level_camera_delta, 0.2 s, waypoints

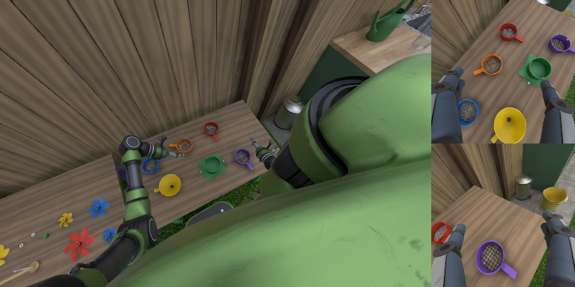R 283 862 422, 25 60 76, 92 10 -38, 126, tips 0 -75 146, 12 74 147, -12 74 147. L -234 806 369, 30 80 52, 82 5 -56, 126, tips 0 75 145, 12 -74 147, -12 -74 147. Base. Camera 1093, 0 90 44, 100 0 0

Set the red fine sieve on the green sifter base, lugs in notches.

R500500500500500500500 L500500500500500500500 B522442511
